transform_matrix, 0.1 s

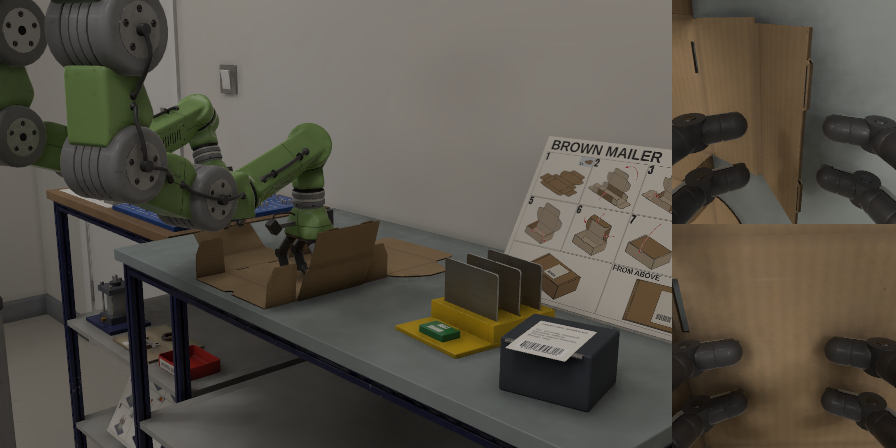R 514 -47 1, 1 0 -100, 0 100 0, 47, tips 18 -31 131, 18 31 130, -18 31 130, -18 -32 130. L 515 232 50, 0 -39 -92, 0 92 -39, 43, tips 18 30 131, 18 -29 131, -18 -30 131, -18 29 131. Base. Camera -387 -1193 462, 63 74 -23, 76 -64 -1
right matrix: -1.000 0.002 0.011 0.514 0.002 1.000 0.001 -0.047 -0.011 0.001 -1.000 0.001; gripper: 0.047; thumb: 0.018 -0.031 0.131; index: 0.018 0.031 0.130; middle: -0.018 0.031 0.130; ring: -0.018 -0.032 0.130
left matrix: -1.000 0.001 0.003 0.515 0.000 0.920 -0.392 0.232 -0.003 -0.392 -0.920 0.050; gripper: 0.043; thumb: 0.018 0.030 0.131; index: 0.018 -0.029 0.131; middle: -0.018 -0.030 0.131; ring: -0.018 0.029 0.131
base: 0.000 0.000 0.000

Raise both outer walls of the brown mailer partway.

right matrix: -1.000 0.002 0.001 0.513 0.002 1.000 -0.001 -0.047 -0.001 -0.001 -1.000 -0.011; gripper: 0.049; thumb: 0.018 -0.031 0.132; index: 0.018 0.034 0.133; middle: -0.018 0.034 0.132; ring: -0.018 -0.031 0.131
left matrix: -1.000 0.001 0.002 0.516 0.000 0.913 -0.408 0.219 -0.002 -0.408 -0.913 0.026; thumb: 0.018 0.029 0.131; middle: -0.018 -0.029 0.131
